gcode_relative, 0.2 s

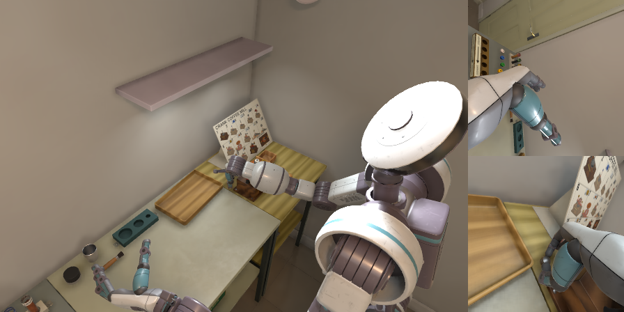R 779 -239 807, 0 0 -100, 64 -77 0, 8, tips 24 36 133, 27 75 135, 9 55 86. L 540 543 1252, 88 -47 11, -47 -80 36, 119, tips 21 14 152, 30 -130 154, 6 -130 154. Base. Camera 38 754 2001, 46 -63 -63, -79 -62 4

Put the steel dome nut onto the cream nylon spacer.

T1 G91 G1 X0.0 Y0.0 Z0.0 A0.0 B0.0 C0.0 S0.0
T1 M100 (middle) 0.0 0.0 -2.0
